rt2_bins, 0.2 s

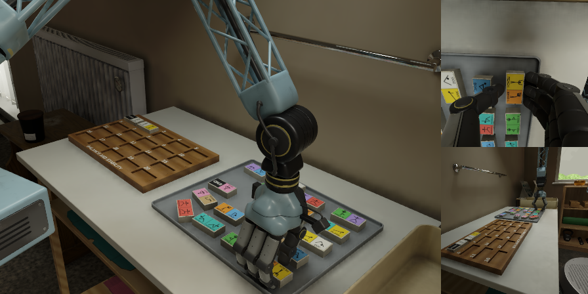R 470 -350 792, -2 1 -100, -96 29 3, 40, tips 0 -33 176, 30 31 179, 0 30 178, -30 31 178. Camera -145 -607 1365, 76 47 -44, 53 -85 1

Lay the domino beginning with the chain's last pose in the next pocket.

0 128 128 137 128 128 128 188 128 128 128 128 128 128 128 128 128 128 128 128
